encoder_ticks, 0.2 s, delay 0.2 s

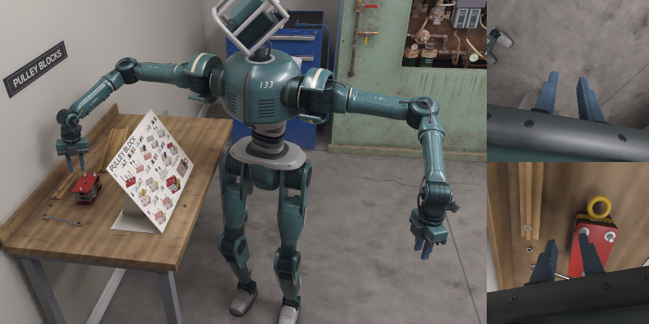R joints 89 90 -107 78 -87 67 -53, 366 -627 109, 9 -4 -100, -65 75 -9, 30. L joints 94 96 -112 84 -88 72 -66, 309 622 100, 0 0 -100, 80 60 0, 26. Torso joints 495. Base. Camera 1339 565 1042, -75 -37 -56, -42 91 -4
3059,3068,835,2934,1057,2812,1444,30,3117,3144,773,3001,1041,2865,1300,26,495,0,0,2048

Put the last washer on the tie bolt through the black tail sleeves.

3005,2913,732,2621,1317,2679,1438,30,3118,3145,776,3002,1041,2869,1299,26,493,0,0,2048
